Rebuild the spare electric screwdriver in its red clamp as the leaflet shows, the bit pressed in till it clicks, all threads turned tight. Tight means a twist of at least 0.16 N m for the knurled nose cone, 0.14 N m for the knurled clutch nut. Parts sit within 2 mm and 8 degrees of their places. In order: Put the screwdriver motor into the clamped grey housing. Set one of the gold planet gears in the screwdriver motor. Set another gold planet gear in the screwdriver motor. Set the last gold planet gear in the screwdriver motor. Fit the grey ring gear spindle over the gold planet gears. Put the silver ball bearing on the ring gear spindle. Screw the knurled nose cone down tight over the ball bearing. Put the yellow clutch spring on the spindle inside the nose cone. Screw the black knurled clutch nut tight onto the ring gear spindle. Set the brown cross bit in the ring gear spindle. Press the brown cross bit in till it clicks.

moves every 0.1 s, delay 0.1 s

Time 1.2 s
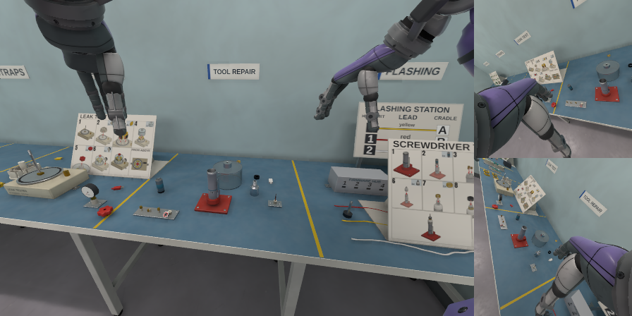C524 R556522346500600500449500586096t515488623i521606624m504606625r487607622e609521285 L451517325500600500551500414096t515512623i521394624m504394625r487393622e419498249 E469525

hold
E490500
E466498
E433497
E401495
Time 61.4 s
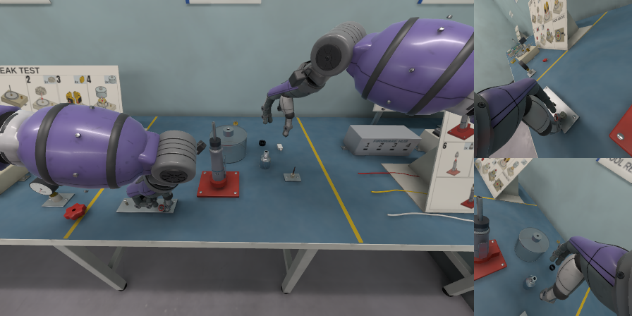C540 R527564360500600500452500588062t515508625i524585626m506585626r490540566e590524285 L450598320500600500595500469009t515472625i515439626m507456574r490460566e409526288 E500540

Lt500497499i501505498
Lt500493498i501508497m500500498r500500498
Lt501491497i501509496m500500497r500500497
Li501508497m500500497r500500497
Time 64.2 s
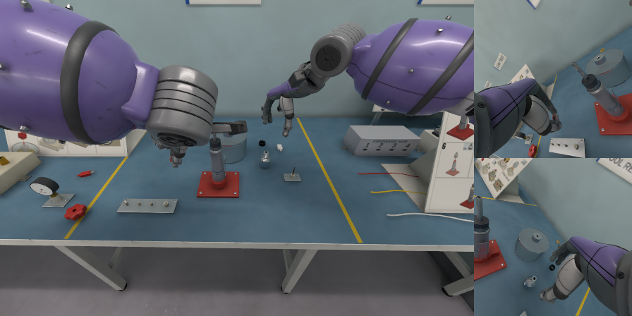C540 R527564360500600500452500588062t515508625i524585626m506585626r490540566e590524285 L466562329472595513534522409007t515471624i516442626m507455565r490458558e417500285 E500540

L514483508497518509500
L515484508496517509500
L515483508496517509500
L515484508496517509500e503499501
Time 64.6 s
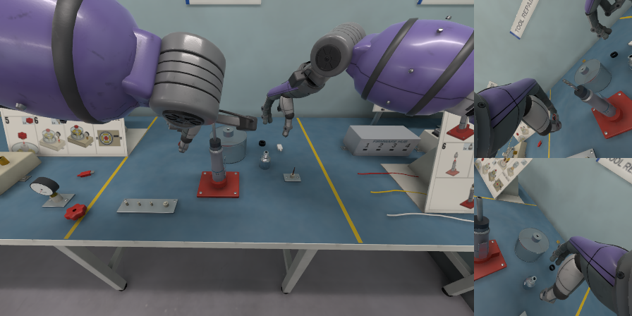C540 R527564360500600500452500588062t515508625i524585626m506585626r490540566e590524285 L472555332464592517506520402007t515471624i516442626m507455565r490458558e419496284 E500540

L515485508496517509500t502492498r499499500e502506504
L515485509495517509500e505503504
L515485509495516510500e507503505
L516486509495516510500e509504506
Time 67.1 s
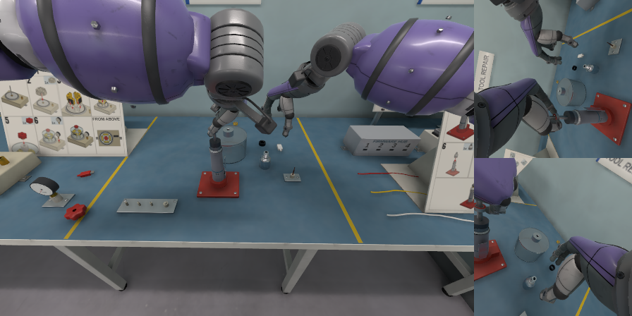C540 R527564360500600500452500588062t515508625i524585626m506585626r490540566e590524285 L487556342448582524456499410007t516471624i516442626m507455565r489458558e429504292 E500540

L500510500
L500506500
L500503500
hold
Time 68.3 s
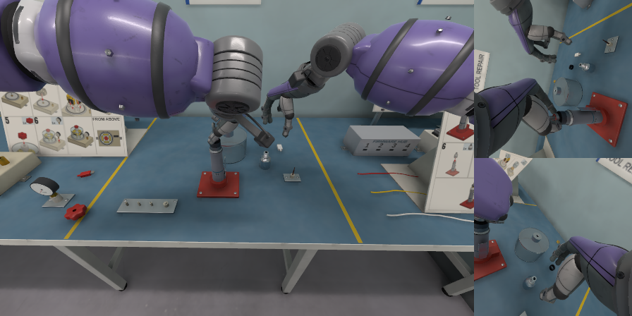C540 R527564360500600500452500588062t515508625i524585626m506585626r490540566e590524285 L488560342449582524456499410010t514472625i516440626m507455565r489458558e429506292 E500540

R495516503500509500500 L500496500t500505499i499493499m500500502r500501501
R493526504500511500500 L500492500t500510500i499487500m500502504r500502504
R493531505500510500500 L500487500t500514500i499483500m500501503r501502506
R494529504500506500500e493509505 L500478500t501510500i500488500m500500502r501501506
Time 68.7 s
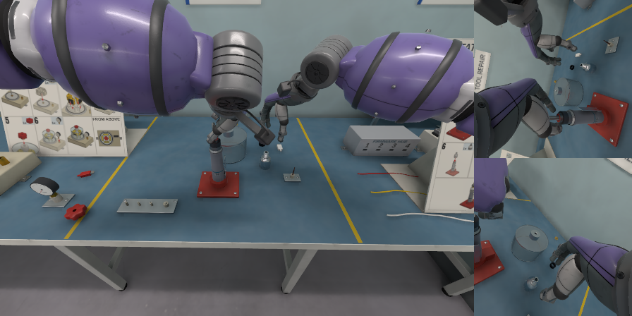C540 R525571362500600500463500593062t515508625i524585626m506585626r490540566e588526287 L488558342449582525456499410019t514478624i515433626m507456567r489459559e429505292 E500540

R496525503 L498471499t500503500m499500505
R498517502 L486470492497503499500t500499500m499500505r500500502e481486487
R500512500 L473473484494507497500t500499500m500500504e462489479
R500506499 L462482477492510494500m500500502
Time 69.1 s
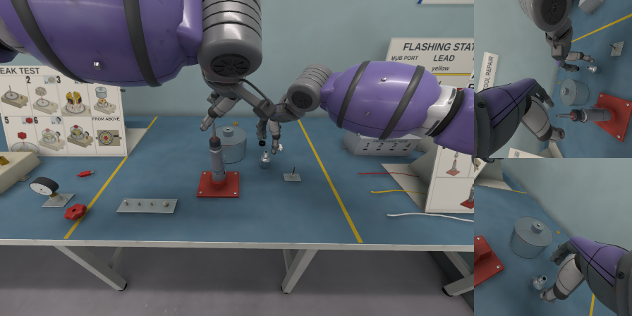C540 R523582363500600500468500595062t515508625i524585626m506585626r490540566e585531288 L483546339450583524453497412032t515486624i515421626m506456573r490460565e420499286 E500540

L457493474490512492500
L455500473489513492500
L455504473489513491500
L454507472489513490500e450525455
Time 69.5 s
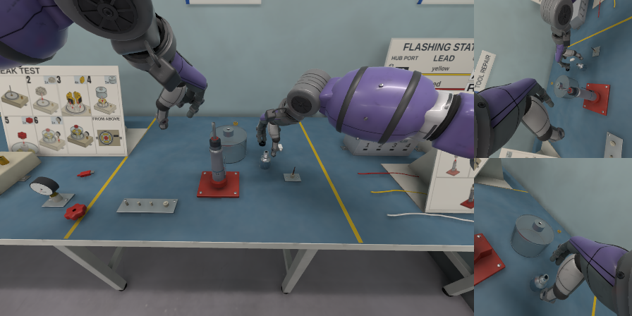C540 R523583363500600500468500595062t515508625i524585626m506585626r490540566e586531288 L466543328464591519437492423032t515486624i515421626m506456574r490460565e395507271 E500540

L456510474490513490500
L459512476490513489500
L465513480490512489500
L473514485491512489500
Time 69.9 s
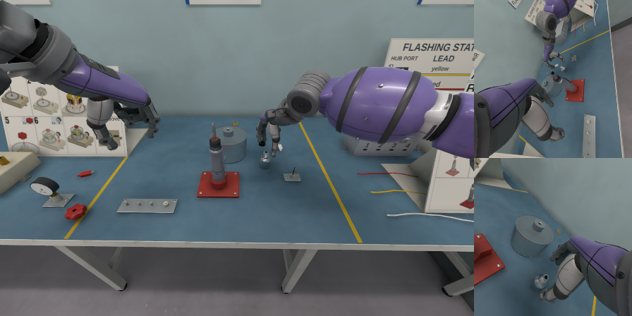C540 R523583363500600500468500595062t515508625i524585626m506585626r490540566e586531288 L448548317482598511422493438032t515486624i515421626m506456574r490460565e380519253 E500540

L478515489491512489500
L486513494493509490500
L493510498495506493500
hold
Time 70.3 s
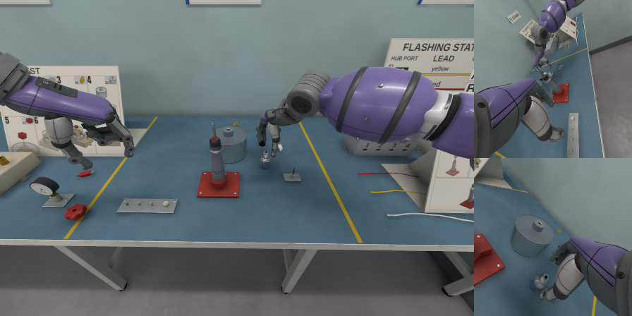C540 R523583363500600500468500595062t515508625i524585626m506585626r490540566e586531288 L441553313498600502413499451032t515486624i515421626m506456574r490460565e376524246 E500540

L499502500
hold
hold
R500505500t500503500i500496500m500495500
R500510500
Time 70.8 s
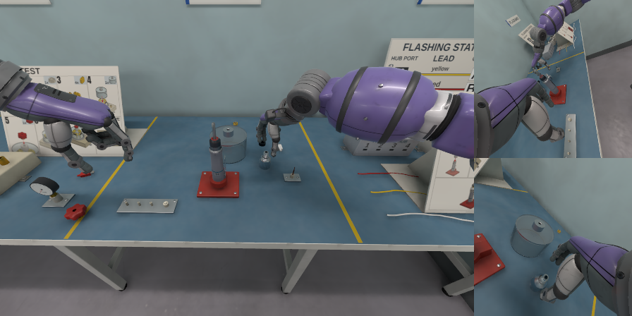C540 R523583363500600500468500595062t515508625i524585626m506585626r490540566e586531288 L440554313500600500412500452032t515486624i515421626m506456574r490460565e376524246 E500540

R500515500500501500500t500503500i500496500m500495500
R500518500t500503500i500495500m500495500
R500520500t500503500i500495500m500494500
R500520500t500504500i500495500m500494500
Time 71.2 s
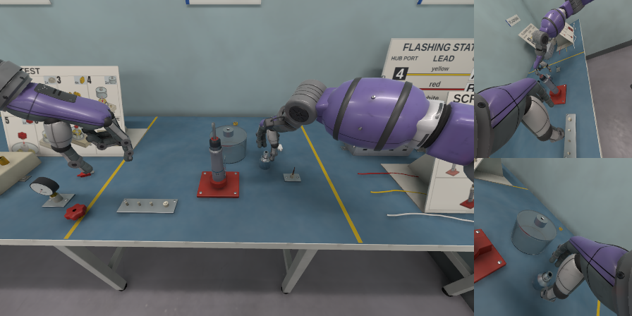C540 R523589363500600500468500595053t515511625i524580626m506579626r490540566e586534288 L440554313499600500412500452032t515486624i515421626m506456574r490460565e376524246 E500540

R500518500t500504500i500494500m500494500
R500516500t500504500i500494500m500494500
R500510500t500505500i500494500m500494500
R499506500t500505500i500494500m500494500
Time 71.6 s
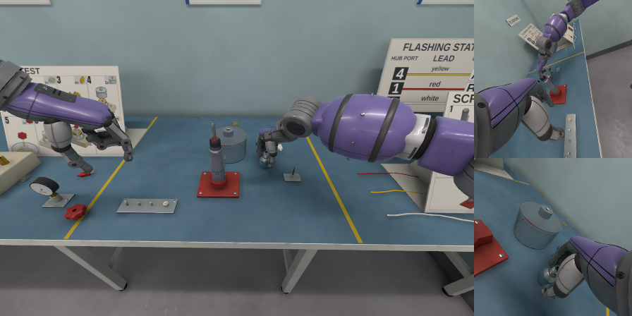C540 R523597363500600500468500595040t515516625i524572626m506570626r490540566e585538288 L440554313499600500412500452032t515486624i515421626m506456574r490460565e376524246 E500540

Rt500506500i500494500m500499500
Rt499506500i500494500
Rt500503499i500498499m500498499
Rt501507498i499496498m500495498r500500499
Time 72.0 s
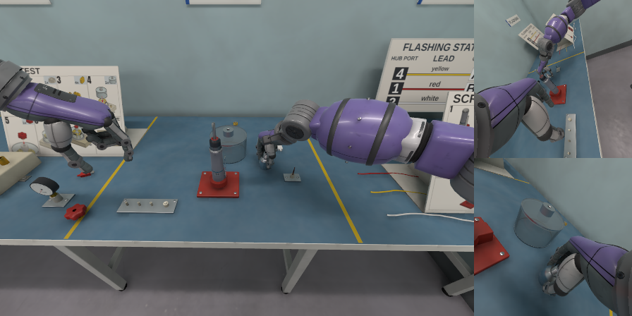C540 R523598363500600500468500595031t515521625i524566626m506567626r490540566e585539288 L440554313499600500412500452032t515486624i515421626m506456574r490460565e376524246 E500540

Rt502511498i499494498m500493498r500500497
Rt501513497i499493498
Rr500500497
R500495500t501509499i499495499m500496499r500500497
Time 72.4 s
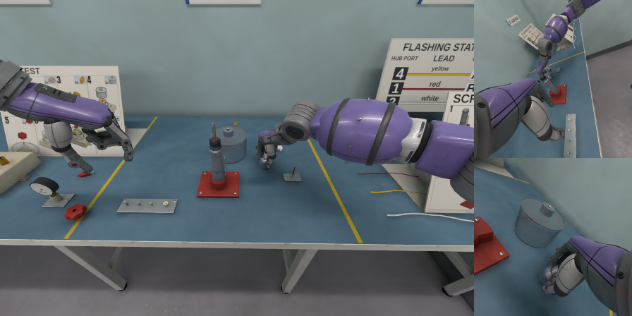C540 R523598363500600500468500595029t515522624i524566625m506565625r490540563e585539288 L440554313499600500412500452032t515486624i515421626m506456574r490460565e376524246 E500540

R500488499500499500500e502490500
R499479499500495500500r500500497
R497471498500491500500
R493463496500487500500t501509498r500501497
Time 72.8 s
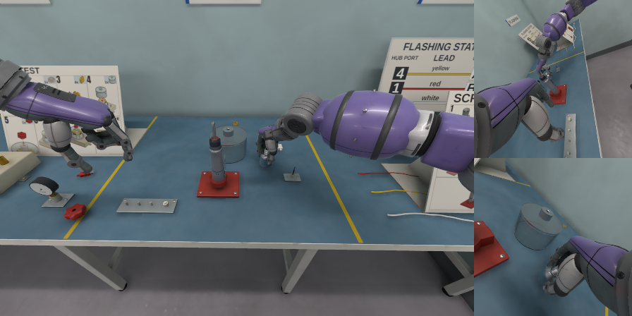C540 R523591363500600500464500593030t515521625i524566625m506565625r490540559e586534288 L440554312499600500412500452032t515486624i515421626m506456574r490460565e376524246 E500540

R488458493500484500500
R484455490500482500500
R480456488500481500500t501511498i499494498r500501499e493481503
R477457486500482500500t501512498m500495498e489481505
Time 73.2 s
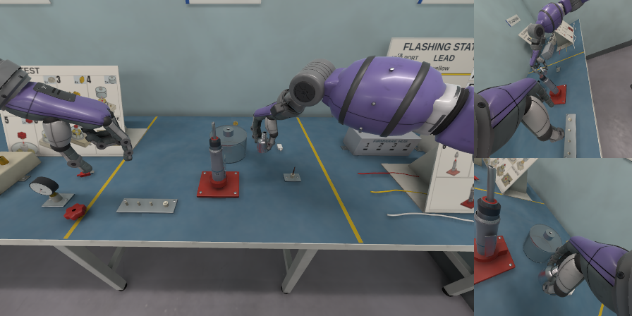C540 R517573359500600500442500581029t516521624i524566625m506565625r490541557e585527288 L440554313499600500412500452032t515486624i515421626m506456574r490460565e376524246 E500540

R475459485499482500500t501513498r500501499e489483504
R474462484499482500500i499493499r500501499 Le500502500
R473463484500482500500
R470461483500482500500
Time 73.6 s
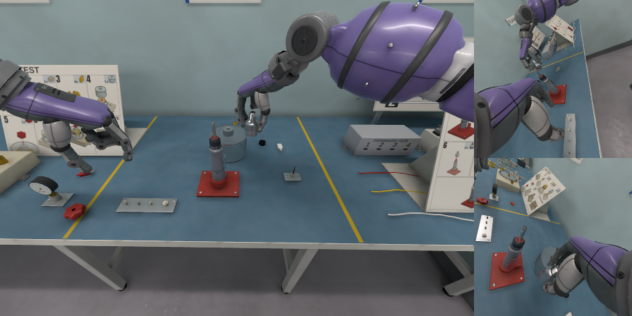C540 R508558353500600500424500565029t516522625i524566625m506565625r490543556e581521290 L440554312499600500412499452032t515486624i515421626m506456574r490460565e376524246 E500540

R470468481499482500500
R470471482500482500500 L500500500
R473477484500483500500
R476486486500487500500
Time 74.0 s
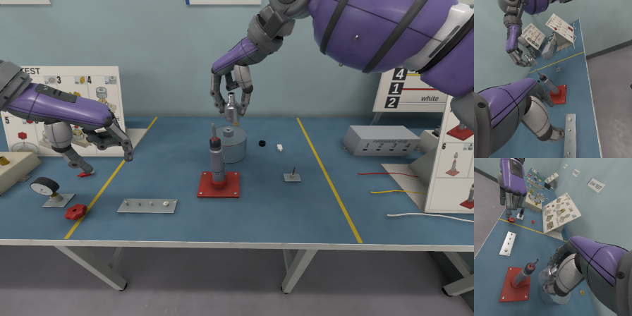C540 R495544346500600500409500543029t516522625i524566626m506565625r490543556e572516293 L440554313499600500412499452032t515486624i515421626m506456574r490460565e376524246 E500540

R482496489500491500500
R489504493
R496508498
R500506500
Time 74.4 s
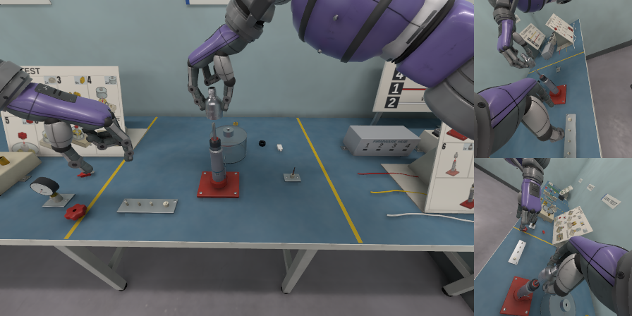C540 R486541341500600500404500528029t516522625i524566626m506565625r490543556e566515294 L441554313499600500412500452032t515486624i515421626m506456574r490460565e376524246 E500540

Rt501508498i499495498m500496498
hold
Rm500496499
Rt500510498m500497499r500500501
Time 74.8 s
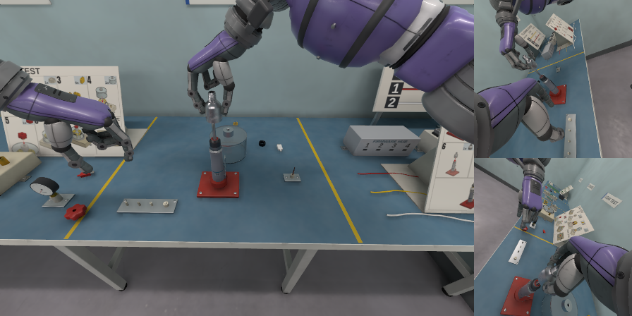C540 R486542341500600500404500529030t516521624i524566625m506565625r490543556e566516295 L441554313499600500412500452032t515486624i515421626m506456574r490460565e376524246 E500540

R499503501
R498506501
R498508501
R499508501
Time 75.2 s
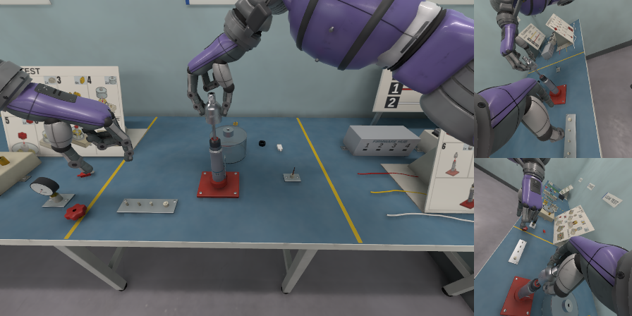C540 R486543342500600500404500529030t515521624i524566625m506565625r490543556e566517295 L441554313499600500412500452032t515486624i515421626m506456574r490460565e376524246 E500540

R500512500
R500516500
R500518500e504506500
R500518500
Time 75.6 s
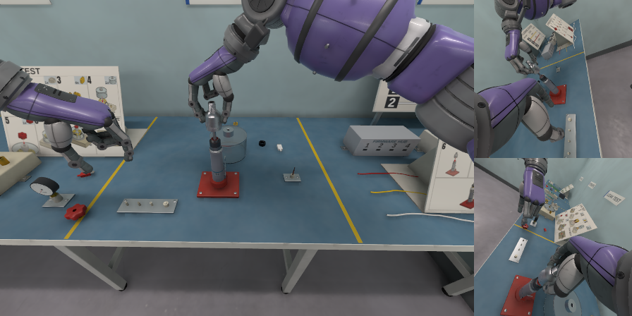C540 R486550342500600500404500529029t515521624i524566625m506565625r490543556e567520295 L441554313499600500412500452032t515486624i515421626m506456574r490460565e376524246 E500540

R500518500
R500519500t502509499
R500517500
R500517500
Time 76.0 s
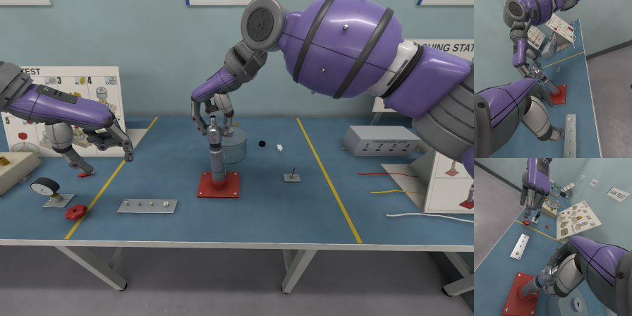C540 R486558342500600500404500529030t516521624i524566625m506565625r490543556e568525295 L441555313499600500412500452032t515486624i515421626m506456574r490460565e376524246 E500540

R500512500
R500507500
hold
hold
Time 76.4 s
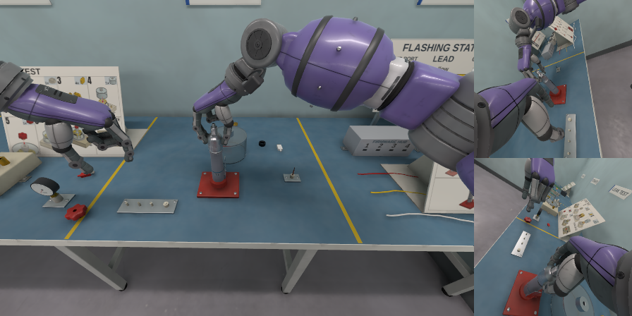C540 R486563342500600500404500529030t516521625i524566625m506565625r490543556e569527295 L441555313499600500412500452032t515486624i515421626m506456574r490460565e376524246 E500540

R500500500
hold
R500500500500501500500t500510498
R500500500500509500500m500496499
R501501501500520500500r500500499
R501501501500530500500e508483496
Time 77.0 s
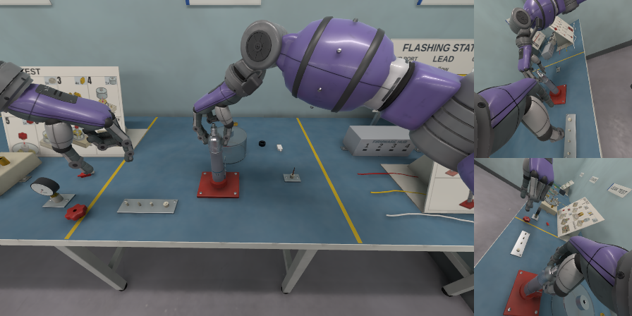C540 R486563342500600500407500538029t515521624i524566625m506565625r490543556e570525295 L441555313499600500412500452032t515486624i515421626m506456574r490460565e376524246 E500540

R501501501500537500500
R501500501500540500500
R501500501500538501500t501512498i499493499m500495499
R501500501500524501500t501513497m500494498
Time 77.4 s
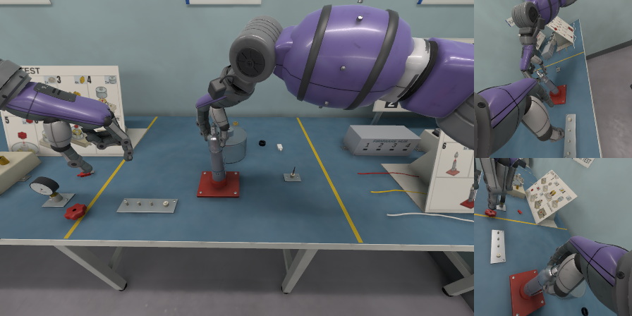C540 R486562342501600500440500580029t515521624i524566625m506565625r490543556e570517294 L441554313499600500412500452032t515486624i515421626m506456574r490460565e376524246 E500540

R500500501t501514497i499493498
hold
R500500501500500500500
Rt501511498i499495499m500496499
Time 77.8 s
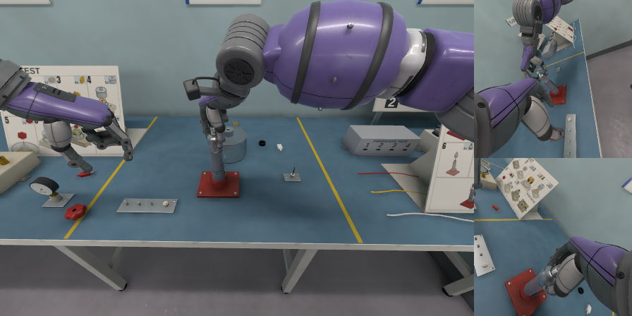C540 R486562342500600500452500588029t515521624i524565625m506564625r490543556e569516294 L441554313499600500412500452032t515486624i515421626m506456574r490460565e376524246 E500540

R498497504t500504500i500498500m500499500
R494494506t500499500i500501500m500501500
R485495503i500502500m500502500
R481497497t500503499i500504500m500503500
R496498488t502505499i500503500m500503500e503495498
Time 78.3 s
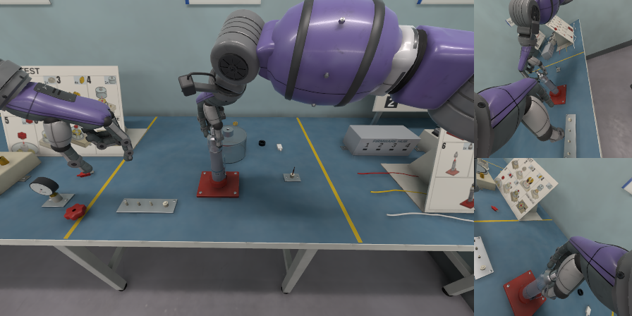C540 R482561343500600500452500588039t513512625i524566625m506566625r490543556e564516295 L440554313499600500412499452032t515486624i515421626m506456574r490460565e376524246 E500540

R517499483t502503499i500504500m500504500e521494493
R525500491t501500500i500505500m500506500r500499502
R523501503t500501500m500501499r500498504
R523502506t500503500m499495498r500499503
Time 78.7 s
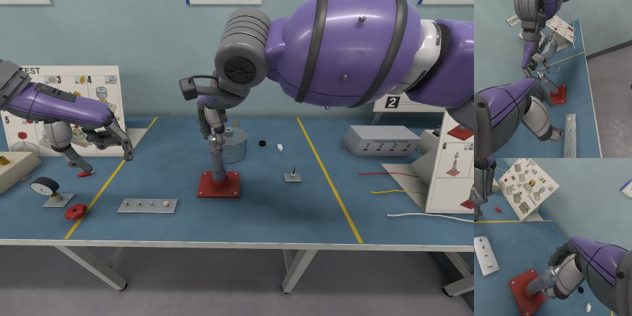C540 R487560339499600501452499588045t516516624i525574626m507578627r490543556e571514293 L441554313500600500412500452032t515486624i515421626m506456574r490460565e376524246 E500540

R521501506
R503501515i498491499
R483501523i498491499
R475501510i499498500r500499503
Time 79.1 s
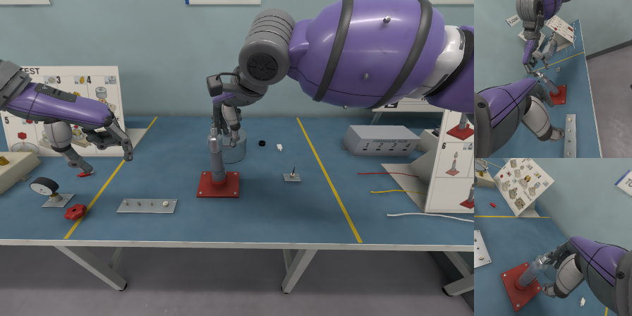C540 R492561345500600500452500588039t516519624i524573625m506573625r490542559e571517293 L440554313499600500412499452032t515486624i515421626m506456574r490460565e376524246 E500540

R478500493i500501500r500499505e484496504
R478499487e484493503
R478499489t507505501
R495500486t508509500i500501500
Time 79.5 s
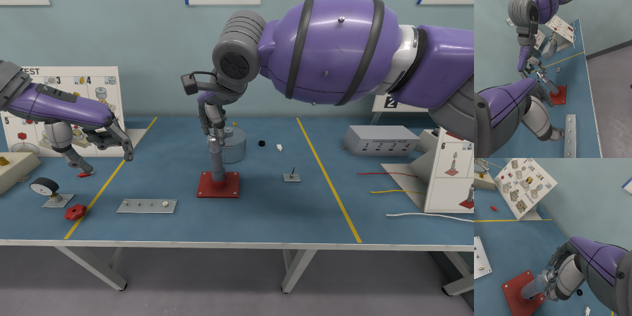C540 R482561343500600500452500588046t511512624i523573625m506573625r490541564e564515295 L440554313499600500412499452032t515486624i515421626m506456574r490460565e376524246 E500540

R517500483t505511500
R526500491t501504500
R523500503t499500500r500500501
R522501507t498498500
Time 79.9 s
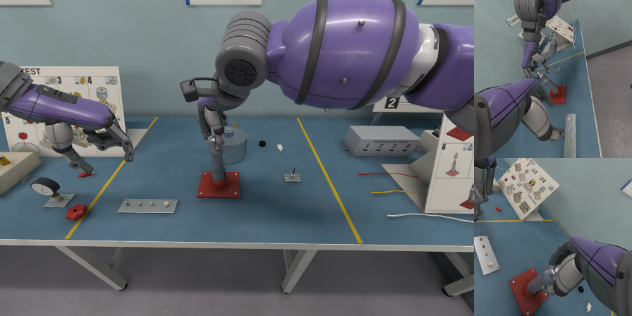C540 R488561339499600501452499588042t517522624i524579625m506579626r490541564e573516292 L440555313499600500412500452032t515486624i515421626m506456574r490460565e376524246 E500540

R521501507i499492500m500495500
R504501515i499490500m500499500
R483500523i499492499e474498509
R474500511i500499500m500501500
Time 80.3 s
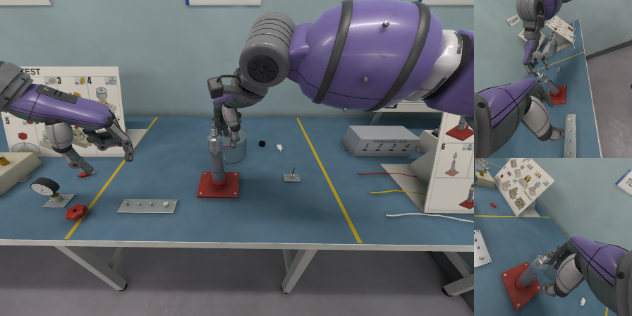C540 R493561343500600500452499588038t515520624i524573626m506573625r490541565e574517292 L440555313499600500412499452032t515486624i515421626m506456574r490460565e376524246 E500540

R477500493i500502500r500500501
R478500487
R477500488t508504500
R495500486t510510500
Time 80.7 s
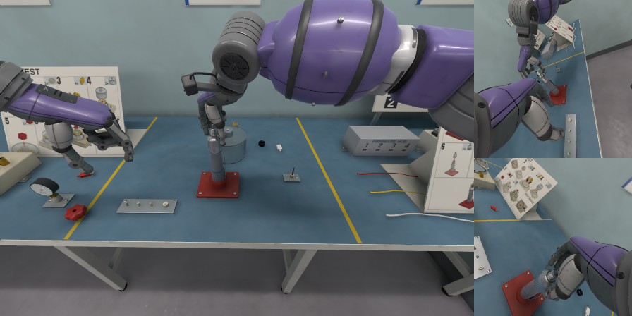C540 R482561343500600500452500588047t509511624i523573625m506573625r490541566e564516295 L440554313499600500412499452032t515486624i515421626m506456574r490460565e376524246 E500540

R517500483t507511499
R526500492t501503500
R522500503t498499500
R522502507m500494499e517501494
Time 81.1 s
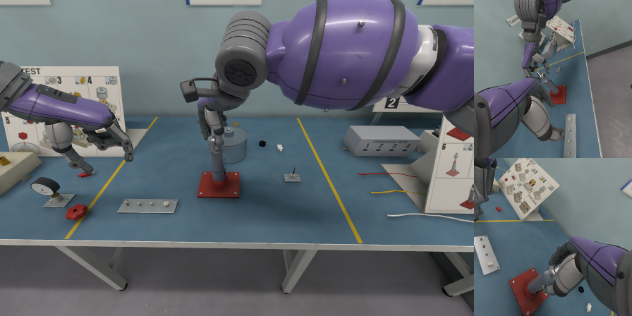C540 R488561339499600501452499588042t517522624i525579626m506578626r490541566e573516292 L440555313499600500412500452032t515486624i515421626m506456574r490460565e376524246 E500540

R521501507i499492499m500495499e513500495
R503501515i499490499m500499500e494499502
R483500523i499492499e475500509
R475500511i500499500m500501500
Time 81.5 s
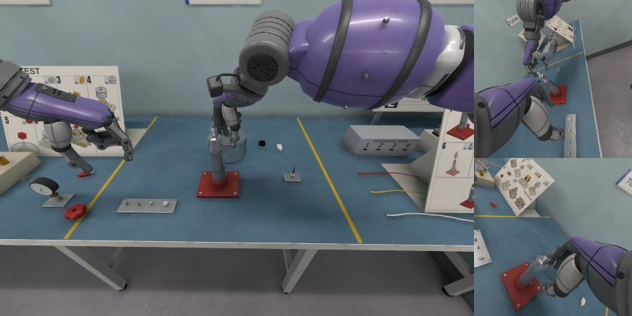C540 R491561345500600500452500588037t516520624i524572625m506573625r490541566e570515293 L440554313499600500412499452032t515486624i515421626m506456574r490460565e376524246 E500540

R478501492i500502500
R478500486
R477499488t508504500
R494500486t509509500
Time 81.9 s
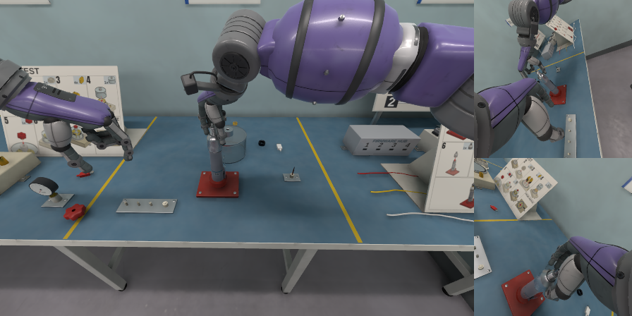C540 R482561343500600500452500588046t510512624i524573625m506573625r490541566e564515295 L440554313499600500412499452032t515486624i515421626m506456574r490460565e376524246 E500540

R517500483t506511500
R526500491t501503500
R520500503t499499500
R505501508t498498500m500493499
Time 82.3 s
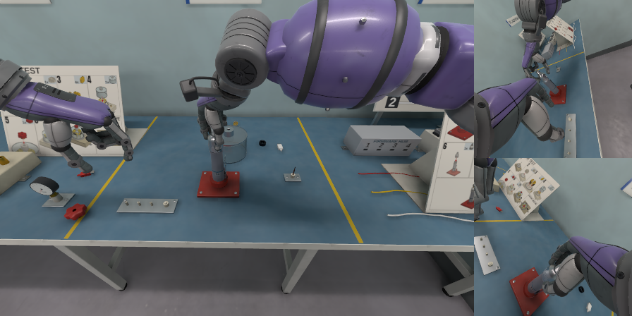C540 R488561339499600501452499588042t517522624i525579625m507579626r490541566e572515292 L440554312499600500412500452032t515486624i515421626m506456574r490460565e376524246 E500540

R493501506i499493500m500494499e489497503
R491501503i499494500m500499500
hold
Ri500501500
